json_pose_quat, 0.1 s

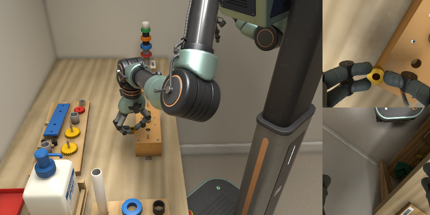R 395 -211 188, 0 0 -100, 0 100 0, 126, tips 0 -75 146, 12 74 147, -12 74 147. L 238 358 91, 1 4 -100, -27 -96 -4, 14, tips 0 17 130, 12 -13 131, -12 -14 131. Base. Camera -387 812 751, 59 -55 -59, -68 -73 1
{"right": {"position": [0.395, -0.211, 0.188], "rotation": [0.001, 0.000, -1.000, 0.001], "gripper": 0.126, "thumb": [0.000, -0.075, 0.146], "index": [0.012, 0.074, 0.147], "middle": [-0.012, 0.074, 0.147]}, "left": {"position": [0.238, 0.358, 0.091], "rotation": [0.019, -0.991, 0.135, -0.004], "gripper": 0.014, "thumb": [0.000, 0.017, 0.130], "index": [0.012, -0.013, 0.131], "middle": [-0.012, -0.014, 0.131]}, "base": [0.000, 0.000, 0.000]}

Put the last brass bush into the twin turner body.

{"right": {"position": [0.395, -0.212, 0.188]}, "left": {"position": [0.222, 0.317, 0.088], "rotation": [0.019, -0.980, 0.200, -0.005], "gripper": 0.000, "thumb": [0.000, 0.015, 0.129], "index": [0.012, -0.010, 0.130], "middle": [-0.012, -0.011, 0.129]}}
